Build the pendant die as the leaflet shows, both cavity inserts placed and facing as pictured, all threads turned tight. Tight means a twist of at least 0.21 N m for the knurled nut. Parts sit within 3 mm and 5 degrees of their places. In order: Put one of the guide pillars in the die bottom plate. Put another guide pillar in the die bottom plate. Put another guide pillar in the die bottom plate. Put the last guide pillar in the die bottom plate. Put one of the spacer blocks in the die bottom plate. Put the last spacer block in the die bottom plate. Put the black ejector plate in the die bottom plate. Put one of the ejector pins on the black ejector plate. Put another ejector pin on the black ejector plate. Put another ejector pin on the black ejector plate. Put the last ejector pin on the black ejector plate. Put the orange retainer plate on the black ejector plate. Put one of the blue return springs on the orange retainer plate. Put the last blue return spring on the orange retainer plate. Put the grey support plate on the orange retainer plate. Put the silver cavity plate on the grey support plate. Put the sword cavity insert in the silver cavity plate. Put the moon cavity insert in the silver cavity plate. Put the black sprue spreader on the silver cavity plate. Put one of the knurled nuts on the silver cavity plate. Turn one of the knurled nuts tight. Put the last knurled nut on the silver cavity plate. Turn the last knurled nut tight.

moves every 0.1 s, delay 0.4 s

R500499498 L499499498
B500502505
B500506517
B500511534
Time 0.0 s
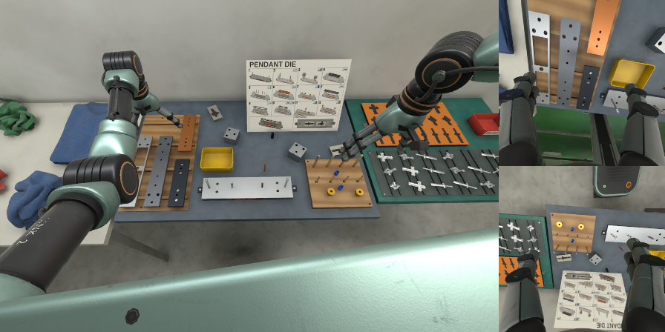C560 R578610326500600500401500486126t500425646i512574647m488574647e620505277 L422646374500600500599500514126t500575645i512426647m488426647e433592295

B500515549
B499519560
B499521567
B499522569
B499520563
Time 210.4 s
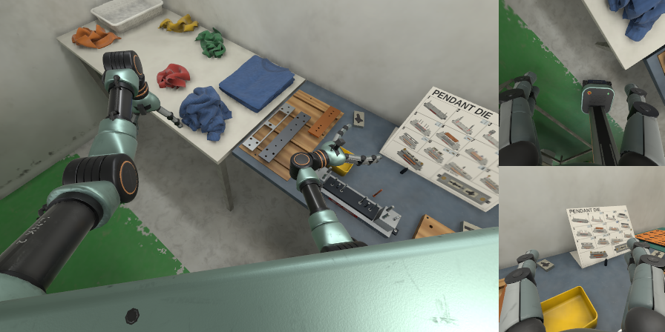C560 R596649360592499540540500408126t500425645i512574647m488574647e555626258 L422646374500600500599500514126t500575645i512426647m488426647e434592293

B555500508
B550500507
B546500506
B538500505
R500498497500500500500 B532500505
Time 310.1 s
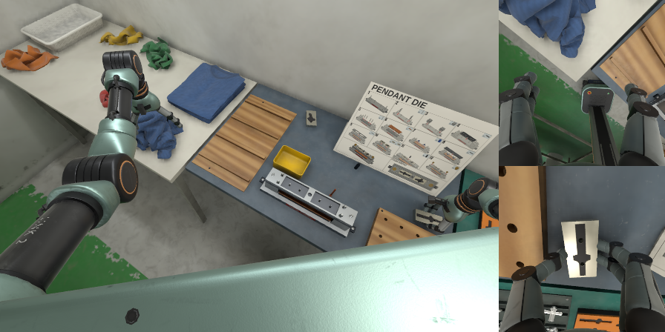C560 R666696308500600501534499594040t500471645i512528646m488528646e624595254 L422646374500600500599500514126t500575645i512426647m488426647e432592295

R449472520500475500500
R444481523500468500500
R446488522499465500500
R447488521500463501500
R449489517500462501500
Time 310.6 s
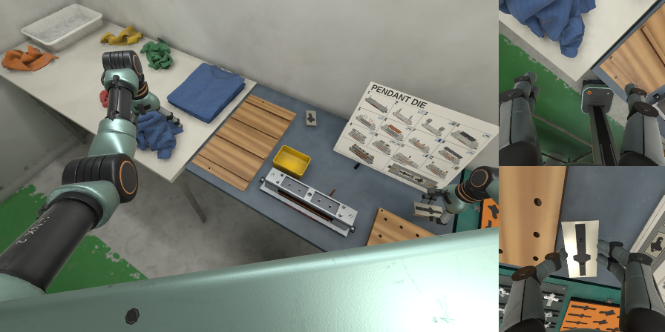C560 R655682313501600501518498598040t500471645i512528646m488528646e632582248 L422646374500600500599500514126t500575645i512426647m488426647e432592295

R453490513500463500500
R454490512500463500500
R454489512500462500500
R455490510500463500500
R455491509500463500500
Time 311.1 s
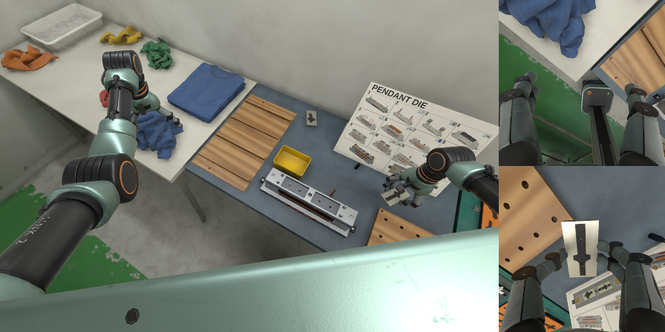C560 R627676324500600501452499588040t500471645i512528646m488528646e629587249 L422646374500600500599500514126t500575645i512426647m488426647e432592295

R455491507500463500500
R456490505500463500500
R454490504500462500500
R452490503500463500500
R449490502500462500500
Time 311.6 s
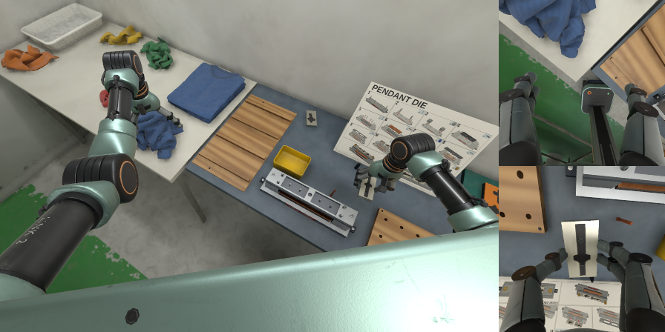C560 R603673330500600500407499536040t500471645i512528646m488528646e618603251 L422646374500600500599500514126t500575645i512426647m488426647e433592295

R448490501500462500500
R444489500500462500500
R441489498500463500500
R439490497500466500500
R440494496500470500500
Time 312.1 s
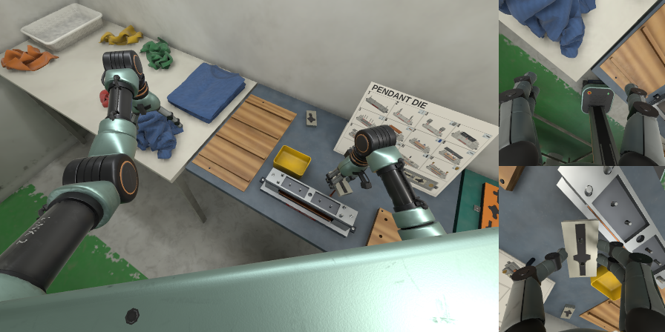C560 R578669333500600500406500466040t500471645i512528646m488528646e597618255 L422646374500600500599500514126t500575645i512426647m488426647e433592295

R457505497500481500500
R475516497500490500500
R491514498501496500500
R499506499
R501500499
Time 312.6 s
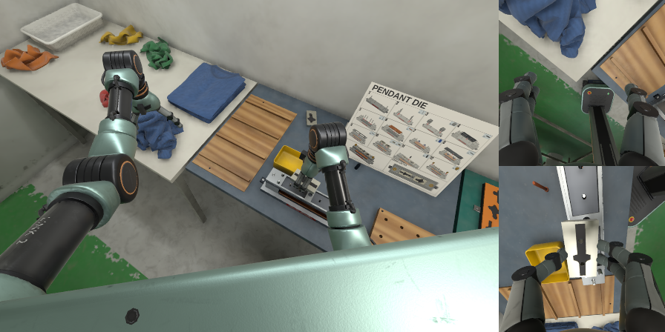C560 R547666332499600499443499418040t500471645i512528646m488528646e561627256 L422646374500600500599500514126t500575645i512426647m488426647e433592295

R500499499500500500500
hold
hold
hold
hold
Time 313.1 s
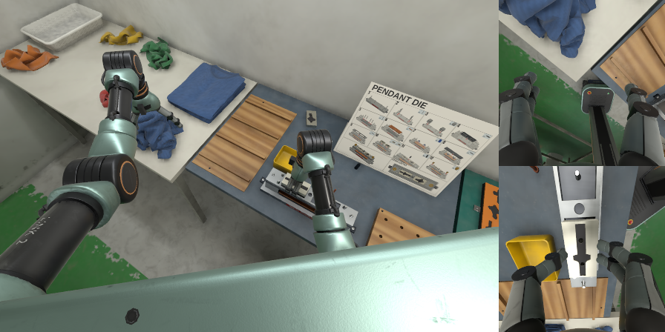C560 R542671332500600500447500415040t500471645i512528646m488528646e552627254 L422646374500600500599500514126t500575645i512426647m488426647e433592295

hold
hold
R501498498
hold
R501498498
hold
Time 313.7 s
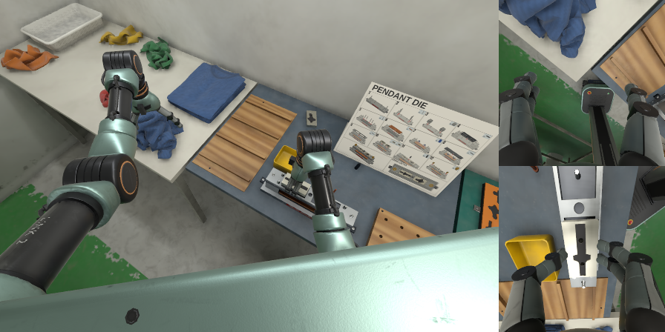C560 R543671332500600500447500415040t500471645i512528646m488528646e552627254 L422646374500600500599500514126t500575645i512426647m488426647e433592295

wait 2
R500498500
R500499500
R500500500
R500501499
R500502499
